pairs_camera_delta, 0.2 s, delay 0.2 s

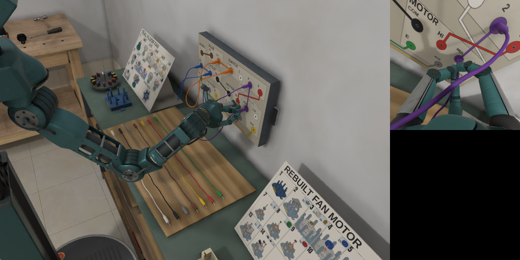R 146 -67 1102, 83 -11 55, 55 40 -74, 0, tips 0 0 152, 10 6 150, -7 4 156. Base. Camera 1766, 2 -77 -63

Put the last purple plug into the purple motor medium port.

position x=+0 y=+2 z=+2 rotation rx=-0.3 ry=-0.5 rz=+0.0 grip=+41 thumb thumb_x=+0 thumb_y=+26 thumb_z=-19 index index_x=-30 index_y=-18 index_z=-23 middle middle_x=+39 middle_y=-23 middle_z=-37 | base forward=+1 left=+0 turn_left=+0.1
